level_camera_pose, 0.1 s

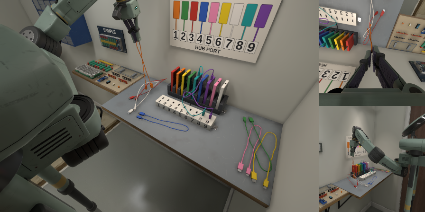R -111 207 719, 17 97 19, -88 6 47, 3. Base. Camera 534, -3 66 75, 100 4 0
R472552430517597519412506547003 B500500500

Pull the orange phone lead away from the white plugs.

R475551423519597518403516520006
